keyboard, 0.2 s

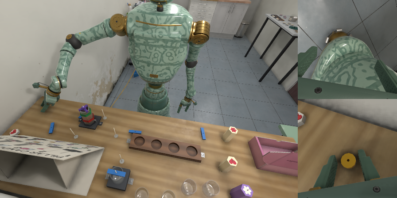R -628 661 541, -63 71 -32, -46 0 89, 41. L 355 1049 843, -25 90 -35, -78 -40 -48, 110. Base. Camera 1522, 2 72 69, 100 -3 0

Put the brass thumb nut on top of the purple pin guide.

R> f2
